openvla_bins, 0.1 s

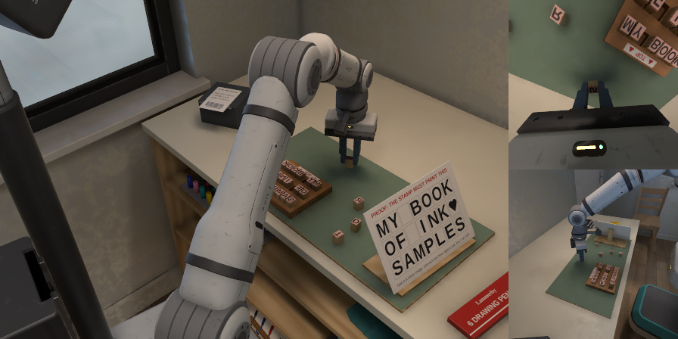R 226 -27 1325, 7 78 63, -95 -14 28, 18. Camera 876, -8 -78 -62

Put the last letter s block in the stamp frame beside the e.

118 126 124 130 146 142 0
